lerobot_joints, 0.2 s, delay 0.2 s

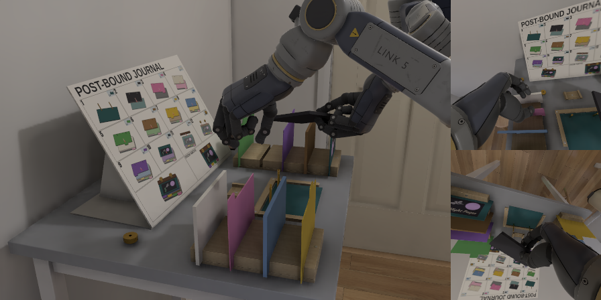R joints 11 77 -98 99 33 -87 -60, 525 -20 181, 93 -29 -21, -11 34 -94, 1, tips 15 37 124, 24 54 125, 6 54 125, -10 43 56, -22 41 51. L joints 33 55 -54 85 32 -77 52, 629 165 190, 9 -33 -94, -95 -30 1, 26, tips 15 -26 124, 23 -67 126, 6 -67 125, -10 -40 66, -21 -39 60. Torso joints 604. Base. Camera 445 814 414, 30 -89 -34, -95 -31 -3
{"right_j1.pos": 10.8, "right_j2.pos": 77.2, "right_j3.pos": -97.8, "right_j4.pos": 99.0, "right_j5.pos": 33.0, "right_j6.pos": -87.5, "right_j7.pos": -60.0, "right_grip.pos": 1, "right_thumb_x.pos": 15.2, "right_thumb_y.pos": 37.5, "right_thumb_z.pos": 123.8, "right_index_x.pos": 24.1, "right_index_y.pos": 53.9, "right_index_z.pos": 124.9, "right_middle_x.pos": 6.0, "right_middle_y.pos": 53.8, "right_middle_z.pos": 125.2, "right_ring_x.pos": -10.1, "right_ring_y.pos": 43.3, "right_ring_z.pos": 55.6, "right_little_x.pos": -21.9, "right_little_y.pos": 41.3, "right_little_z.pos": 51.0, "left_j1.pos": 33.4, "left_j2.pos": 54.8, "left_j3.pos": -53.7, "left_j4.pos": 84.8, "left_j5.pos": 32.2, "left_j6.pos": -77.2, "left_j7.pos": 51.9, "left_grip.pos": 27, "left_thumb_x.pos": 15.1, "left_thumb_y.pos": -26.2, "left_thumb_z.pos": 124.3, "left_index_x.pos": 23.4, "left_index_y.pos": -67.1, "left_index_z.pos": 125.5, "left_middle_x.pos": 6.1, "left_middle_y.pos": -67.0, "left_middle_z.pos": 125.1, "left_ring_x.pos": -9.9, "left_ring_y.pos": -40.1, "left_ring_z.pos": 65.9, "left_little_x.pos": -21.4, "left_little_y.pos": -38.8, "left_little_z.pos": 59.8, "t1.pos": 604.0, "forward.pos": 0.0, "left.pos": 0.0, "turn_left.pos": 0.0}

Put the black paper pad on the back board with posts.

{"right_j1.pos": 8.5, "right_j2.pos": 75.8, "right_j3.pos": -110.1, "right_j4.pos": 98.4, "right_j5.pos": 28.7, "right_j6.pos": -81.2, "right_j7.pos": -71.2, "right_grip.pos": 0, "right_thumb_x.pos": 16.4, "right_thumb_y.pos": 50.8, "right_thumb_z.pos": 119.0, "right_index_x.pos": 22.5, "right_index_y.pos": 47.6, "right_index_z.pos": 122.5, "right_middle_x.pos": 5.7, "right_middle_y.pos": 47.1, "right_middle_z.pos": 121.7, "right_ring_x.pos": -10.4, "right_ring_y.pos": 42.7, "right_ring_z.pos": 55.8, "right_little_x.pos": -21.3, "right_little_y.pos": 40.4, "right_little_z.pos": 51.8, "left_j1.pos": 33.4, "left_j2.pos": 54.7, "left_j3.pos": -53.7, "left_j4.pos": 84.7, "left_j5.pos": 32.2, "left_j6.pos": -77.1, "left_j7.pos": 51.9, "left_grip.pos": 27, "left_thumb_x.pos": 15.3, "left_thumb_y.pos": -25.8, "left_thumb_z.pos": 124.5, "left_index_x.pos": 23.4, "left_index_y.pos": -67.3, "left_index_z.pos": 125.6, "left_middle_x.pos": 6.1, "left_middle_y.pos": -67.2, "left_middle_z.pos": 125.2, "left_ring_x.pos": -10.0, "left_ring_y.pos": -40.1, "left_ring_z.pos": 65.9, "left_little_x.pos": -21.5, "left_little_y.pos": -38.8, "left_little_z.pos": 59.3, "t1.pos": 604.5, "forward.pos": 0.0, "left.pos": -0.1, "turn_left.pos": 0.0}
